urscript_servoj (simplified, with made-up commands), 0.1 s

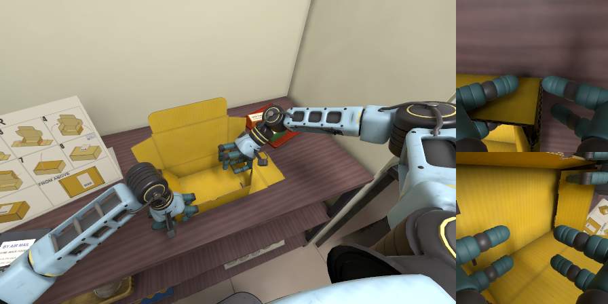R joints 84 65 -106 95 -44 51 96, 472 -190 81, 3 73 -69, 1 69 73, 40, tips 19 -28 113, 19 28 112, -19 28 113, -19 -28 112. L joints 50 20 -70 103 -126 92 159, 404 -2 21, 5 -13 -99, 6 99 -13, 20, tips 18 17 109, 19 -20 109, -19 -27 111, -19 28 113. Torso joints 676. Base. Camera 120 -34 576, 61 -28 -74, -42 -91 0
right: servoj([1.4698, 1.1302, -1.8503, 1.6565, -0.7679, 0.8974, 1.6801])
right: rq_move(163)
right: set_thumb([0.019, -0.028, 0.113])
right: set_index([0.019, 0.028, 0.112])
right: set_middle([-0.019, 0.028, 0.113])
right: set_ring([-0.019, -0.028, 0.112])
left: servoj([0.8698, 0.3576, -1.2216, 1.7903, -2.2064, 1.6138, 2.7727])
left: rq_move(209)
left: set_thumb([0.018, 0.017, 0.109])
left: set_index([0.019, -0.020, 0.109])
left: set_middle([-0.019, -0.027, 0.111])
left: set_ring([-0.019, 0.028, 0.113])
set_torso([0.676])
set_base([0.000, 0.000, 0.0000])

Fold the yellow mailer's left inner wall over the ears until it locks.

right: servoj([1.4389, 1.1097, -1.8371, 1.6142, -0.7197, 0.9170, 1.6264])
right: set_ring([-0.019, -0.030, 0.113])
left: servoj([0.8996, 0.3041, -1.2517, 1.7127, -2.2051, 1.6796, 2.7783])
left: rq_move(230)
left: set_thumb([0.018, 0.012, 0.109])
left: set_index([0.019, -0.015, 0.109])
left: set_middle([-0.019, -0.028, 0.112])
left: set_ring([-0.019, 0.029, 0.113])
set_base([0.000, 0.000, -0.0003])
